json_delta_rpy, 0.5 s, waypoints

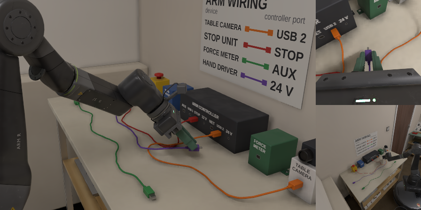R 516 -273 55, 26 -61 -74, -92 -40 0, 17. Base. Camera -271 -520 473, 86 38 -35, 41 -91 0

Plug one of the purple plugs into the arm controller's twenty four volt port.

{"arm": {"position": {"x": 45.8, "y": -31.2, "z": -1.2}, "rotation": {"roll": -0.1, "pitch": -0.2, "yaw": 21.7}, "grip": 0.00}, "base": {"forward": -0.1, "left": 0.1, "turn_left": 0.0}}
